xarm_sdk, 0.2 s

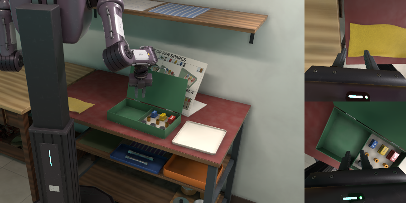R 202 -340 931, 25 5 -97, 20 -98 0, 24. L 364 187 878, -3 -6 -100, -39 -92 7, 46. Base. Camera -1325 -545 1702, 88 8 -46, 11 -99 3
right.set_servo_cartesian([201.9, -339.7, 931.4, -179.9, -14.7, 11.6])
right.set_gripper_position(188)
left.set_servo_cartesian([363.8, 186.6, 878.3, 176.1, 0.1, -23.3])
left.set_gripper_position(352)
base.move(0.0, 0.0, 0.0)

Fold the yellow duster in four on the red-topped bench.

right.set_servo_cartesian([201.8, -339.7, 931.3, -179.9, -14.7, 11.6])
left.set_servo_cartesian([363.3, 185.7, 854.4, 176.1, 0.2, -23.3])
